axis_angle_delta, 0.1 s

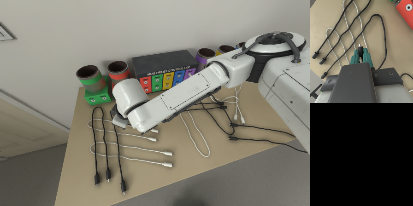R 737 266 81, 19 32 -93, 85 -52 0, 15. Base. Head -14 54. Camera 513 177 499, 56 -15 -81, -25 -97 0

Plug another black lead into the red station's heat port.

position: 2.5 0.2 -0.1; rotation: -0.01 -0.03 -1.00 17.0; gripper: 0.0
base: 0.0 0.0 0.0
head: -0.1 0.0
